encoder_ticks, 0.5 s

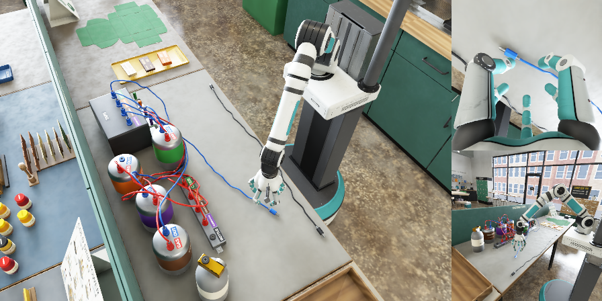R joints -36 46 97 0 38 126, 515 326 85, 0 0 -100, 0 -100 0, 74, tips 0 -45 147, 43 -14 147, 26 36 146, -27 36 147, -43 -14 147. Torso joints 747. Base. Camera 1008 910 1285, -30 -56 -78, -88 47 0
1643,2566,3149,2046,2475,3481,74,0,-45,147,43,-14,147,26,36,146,-27,36,147,-43,-14,147,747,0,0,2048

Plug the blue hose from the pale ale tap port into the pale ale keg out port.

1636,2645,3090,2048,2454,3435,53,0,-33,147,31,-10,147,19,27,146,-19,27,147,-31,-10,147,747,0,0,2048
